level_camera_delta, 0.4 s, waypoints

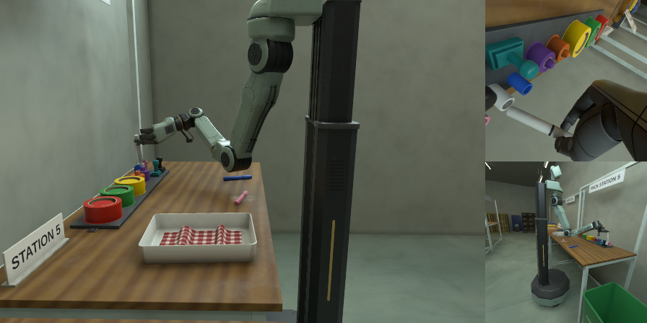R -443 235 1483, -96 19 21, -17 21 -96, 3, tips 19 41 148, 21 72 150, 8 54 76, -13 51 67. Base. Camera 1246, 0 22 98, 100 -1 0

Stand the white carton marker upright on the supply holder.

R500507499500500499497t502514496i502487496m500499501r500500500 B500500500
